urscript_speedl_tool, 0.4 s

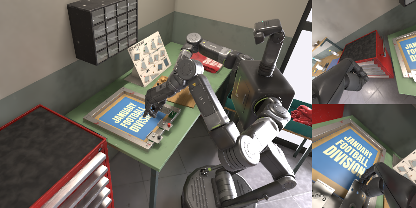R 67 894 1125, 13 99 -10, -86 16 48, 0, tips 15 39 124, 23 54 125, 7 54 125, -10 43 56, -22 42 51. L 27 574 693, 0 100 0, 100 0 -2, 0, tips 13 -48 121, 21 -45 123, 5 -51 125, -12 -51 122, -28 -88 110. Base. Camera 975, 3 61 79, 100 -5 0

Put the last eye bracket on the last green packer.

speedl(in_tool([-0.031, -0.062, 0.011, 0.00, 0.00, 0.00]), a=5) # right
rq_move(255) # right
set_thumb([0.000, 0.000, 0.000]) # right
set_index([0.000, 0.000, 0.000]) # right
set_middle([0.000, 0.000, 0.000]) # right
set_ring([0.000, 0.000, 0.000]) # right
set_little([0.000, 0.000, 0.000]) # right
speedl(in_tool([0.000, 0.000, 0.000, 0.00, 0.00, 0.00]), a=5) # left
rq_move(253) # left
set_thumb([0.000, 0.000, 0.000]) # left
set_index([0.000, 0.000, 0.000]) # left
set_middle([0.000, 0.000, 0.000]) # left
set_ring([0.000, 0.000, 0.000]) # left
set_little([0.000, 0.000, 0.000]) # left
set_base([0.000, 0.000, 0.000])
